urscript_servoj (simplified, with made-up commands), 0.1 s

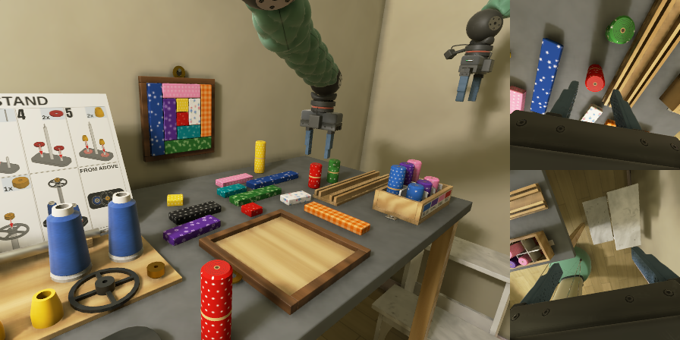R joints -40 126 2 127 89 -40 51, 545 -456 288, 0 0 -100, 0 -100 0, 110. L joints 68 21 -95 85 70 -75 -12, 776 -29 111, 0 0 -100, -98 -19 0, 52. Torso joints 912. Base. Camera 232 692 317, 72 -63 -29, -65 -76 5
right: servoj([-0.6925, 2.1999, 0.0354, 2.2123, 1.5526, -0.6955, 0.8969])
right: rq_move(0)
left: servoj([1.1867, 0.3706, -1.6658, 1.4842, 1.2165, -1.3069, -0.2037])
left: rq_move(135)
set_torso([0.912])
set_base([0.000, 0.000, 0.0000])

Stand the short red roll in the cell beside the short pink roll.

left: servoj([1.1643, 0.3600, -1.6708, 1.4559, 1.1995, -1.2875, -0.2134])
set_base([0.000, 0.000, 0.0002])
